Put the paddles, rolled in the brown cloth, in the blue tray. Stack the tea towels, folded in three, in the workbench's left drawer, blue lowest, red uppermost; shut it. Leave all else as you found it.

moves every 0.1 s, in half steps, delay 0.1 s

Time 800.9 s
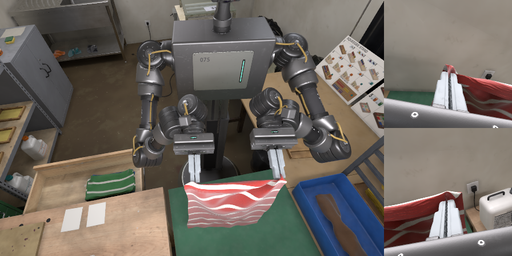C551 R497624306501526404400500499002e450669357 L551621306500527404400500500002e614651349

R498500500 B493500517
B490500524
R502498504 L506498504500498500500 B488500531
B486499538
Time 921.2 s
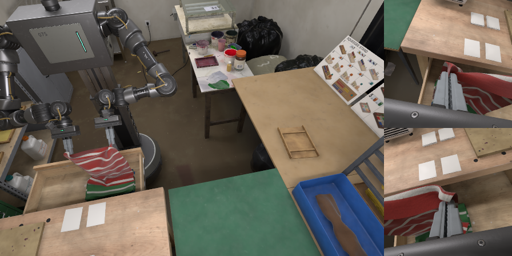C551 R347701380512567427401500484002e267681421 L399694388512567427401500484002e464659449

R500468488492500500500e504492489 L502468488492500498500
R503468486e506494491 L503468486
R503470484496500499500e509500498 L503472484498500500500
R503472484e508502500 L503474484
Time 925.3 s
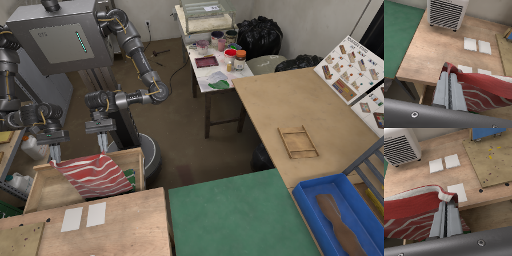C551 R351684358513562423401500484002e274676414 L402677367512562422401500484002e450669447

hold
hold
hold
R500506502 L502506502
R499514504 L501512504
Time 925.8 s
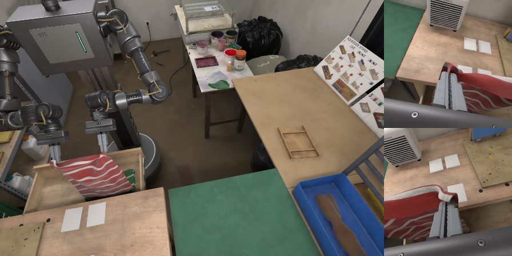C551 R351684358513562423401500484002e273676414 L402677367512562422401500484002e451670448

R499516504 L499514504
R500516502 L499516504
R500516502 L499516504
R499514504 L499516504
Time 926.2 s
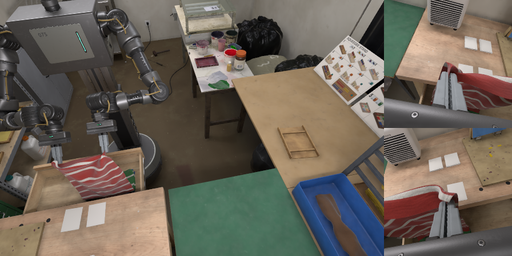C551 R351687359513562422401500484002e272675413 L402680367512562422401500484002e451671449

R498512508 L501514506
R498512510 L500512510
R498512512 L498510512
R497512514 L497510514
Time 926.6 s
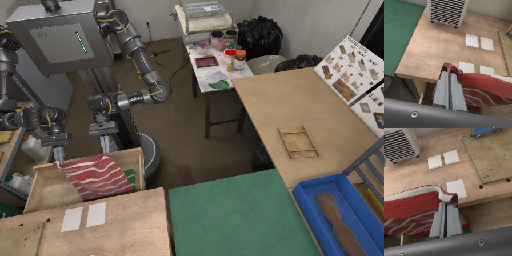C551 R351690361513562422401500484002e270673411 L402683369512562422401500484002e452671450

R496510518 L496508518
R497508524502500500500 L495506524502500500500
R496506528 L494506527e524464483
R494504527 L496506530e522460482
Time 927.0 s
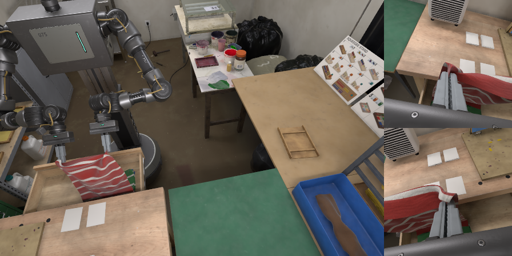C551 R350692364513562423401500484002e269674412 L401685372512562422401500484002e456666449

R495506525 L494504527502500500500
R495506525 L494506527
R494504527502502500500 L494506529
R495504532 L495504532
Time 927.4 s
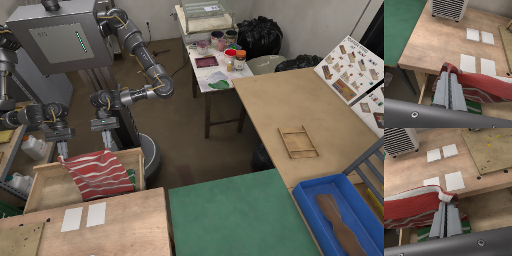C551 R349693371513562423401500484002e267675414 L400686379513562423401500484002e463654444

R495504532 L495502534502502500500
R495502532 L495502534
R495502532e501514515 L495504534502500500500
R495506532502500500500e501516516 L495504532502500498500
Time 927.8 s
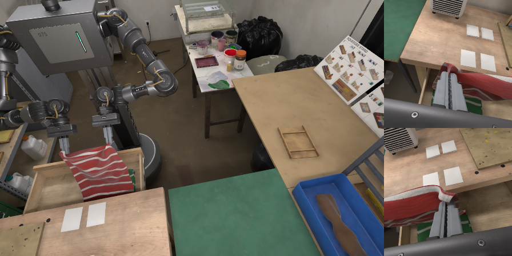C551 R348694377512563423401500484002e267676415 L399687385512563423401500485002e465649442

R494514529504500501500 L494514529506500499500
R494522527506500501500 L494522527506500501500
R494528527506500501500 L496526528506500501500
R496528528506500501500 L496526528506500501500
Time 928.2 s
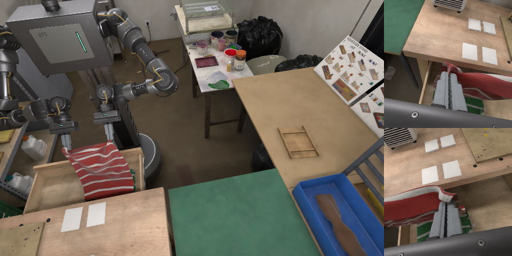C551 R347697383512565425401500484002e267679418 L398690392512565425401500484002e466646440

R497526526508500502500 L496528528508500502500e495508503
R494528527508500502500 L496528528508500502500e495508503
R494528527506500501500 L494528527508500502500
R495526525506500501500 L494528527506500499500
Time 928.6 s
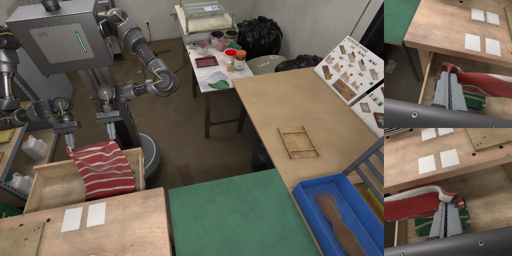C551 R346703389512569429401500484002e266681422 L398696397511569428401500484002e466647441

R495526525508500502500 L496526528506500499500
R496528528506500501500 L496526528506500501500
R496528528506500501500 L494528527508500502500
R494526527506500501500 L494526527508500502500
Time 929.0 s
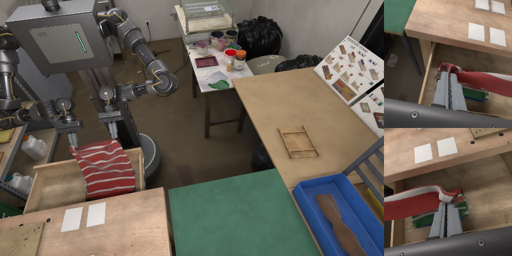C551 R345709395511572432401500484002e265683424 L397702403511572432401500484002e465649442

R494528527508502502500 L496528530506500501500
R496528530508500502500 L496528528506500501500
R496530530508500502500 L496530528508500502500
R494530529506500501500 L495530532508500502500
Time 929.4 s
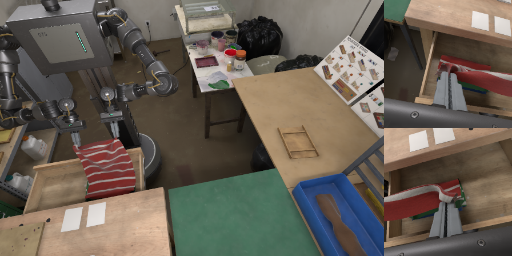C551 R344716402510576436401500484002e264685428 L395709410510576436401500484002e464654444

R496530530506500501500 L496530530506500499500e494508501
R496530528508500502500 L494530529508500500500e492512500
R496530530508500500500 L494530529508500502500e494516507
R495526525506500499500 L497528526508500502500
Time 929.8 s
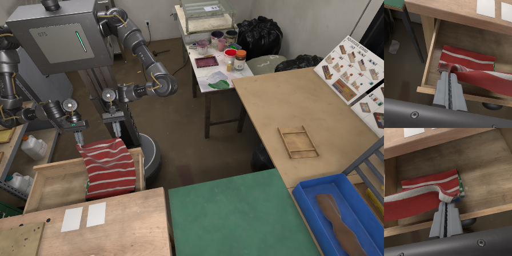C551 R343723408510580440401500484002e263686430 L394715417510580440401500484002e463656445

R500516500504500501500 L500516498
R506508473 L504506472
R508502459 L507500458
R507500457 L507500457
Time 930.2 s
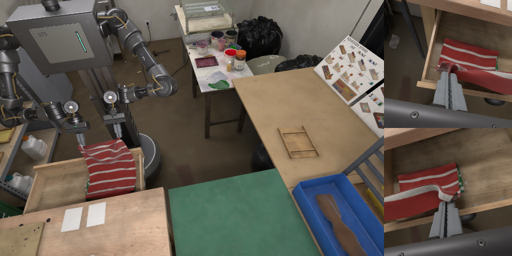C551 R343726408509581442401500484002e263687431 L394718416509581443401500484002e463662450

R505502458502500500500 L507502457
R504504460 L507506458
R506506462 L507506458500500500500
R506506462500500500500 L505506458
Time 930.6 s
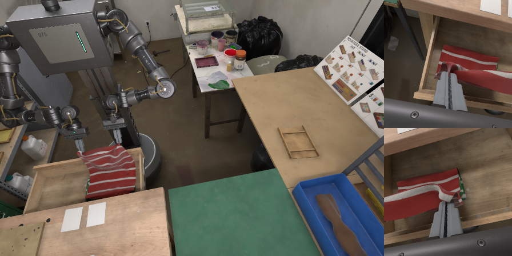C551 R345727397509582443401500484002e264687430 L396719406509582443401500484002e458676464

R506508460 L507508457500500500500
R506508460502500500500 L507506457
R506508460502500500500 L507510458500500500500
R506512462504500501500 L507512457502500498500
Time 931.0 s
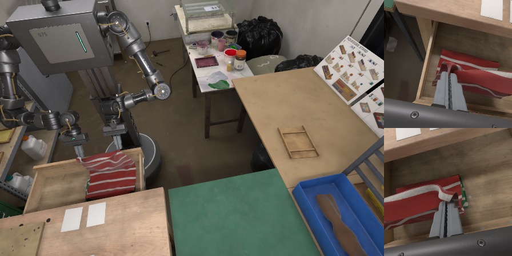C551 R346728389509582444401500484002e266687430 L397721397509582444401500484002e444690476

R506512460 L507514457502500498500
R506514460504502499500 L507514455502500500500
R505514456 L507514457502500500500
R506514462504500501500 L506512460502500500500
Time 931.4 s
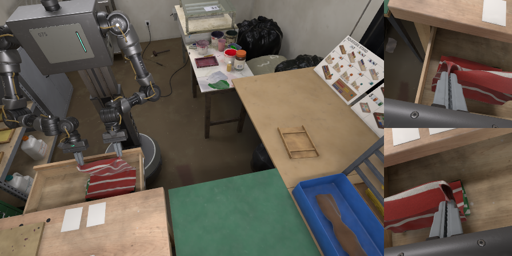C551 R347731381509584446401500484002e269687429 L399724389508584446401500485002e429696480

R503506476 L503506476
hold
hold
L500498500
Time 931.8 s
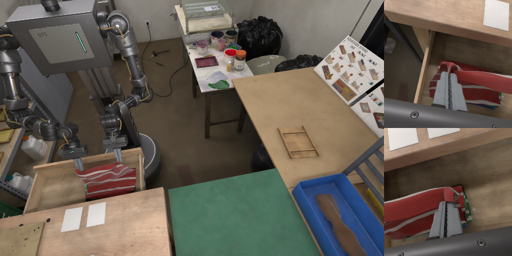C551 R348733376509585447401500484002e271687428 L400726384508584447401500485002e421697480

L500500500
hold
hold
hold
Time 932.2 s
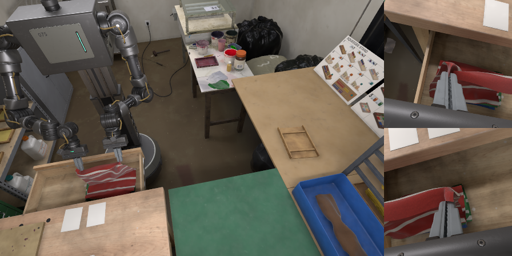C551 R348733376509585447401500484002e271687428 L400726384508584447401500485002e421697480

hold
hold
hold
hold
